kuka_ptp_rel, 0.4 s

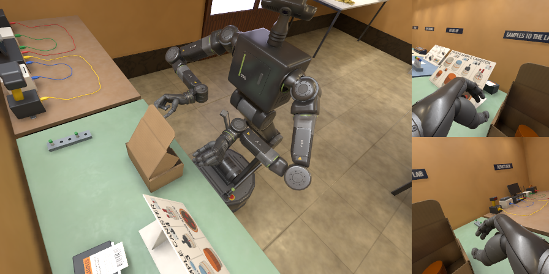R joints 43 45 -85 131 -34 -96 148, 442 -149 959, 81 35 -47, 52 -79 33, 26, tips 15 26 125, 23 67 126, 6 67 125, -10 40 66, -21 39 60. L joints 35 40 -76 130 -38 -95 140, 442 135 961, 82 -33 -47, -51 -79 -34, 27, tips 15 -26 125, 23 -68 125, 6 -68 125, -10 -40 66, -21 -39 60. Torso joints 319. Base. Camera 774 483 1648, -47 -46 -76, -80 59 14

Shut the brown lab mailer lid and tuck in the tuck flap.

R: GRIP(88.6)
R: SET_thumb({thumb_x -0.4, thumb_y -34.5, thumb_z 0.2})
R: SET_index({index_x -1.9, index_y 36.2, index_z -1.1})
R: SET_middle({middle_x -2.0, middle_y 31.7, middle_z 1.7})
R: SET_ring({ring_x -3.5, ring_y 40.8, ring_z 53.7})
R: SET_little({little_x -3.9, little_y 24.3, little_z 44.8})
L: GRIP(26.5)
